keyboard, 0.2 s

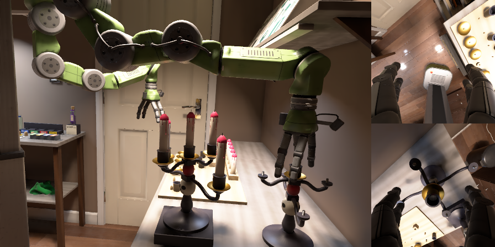R 291 209 628, 0 100 0, -64 0 -77, 126, tips 19 -74 147, 18 74 147, -18 74 147, -18 -73 147. L -173 206 1310, 0 100 0, 77 0 -64, 126, tips 18 74 147, 18 -74 147, -18 -74 147, -18 74 147. Base. Camera 1217, 1 17 99, 100 -4 0

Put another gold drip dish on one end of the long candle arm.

R> d7 r13 s7 x14 thumb 0 13 0 index 0 -12 0 middle 0 -11 0 ring 0 11 0
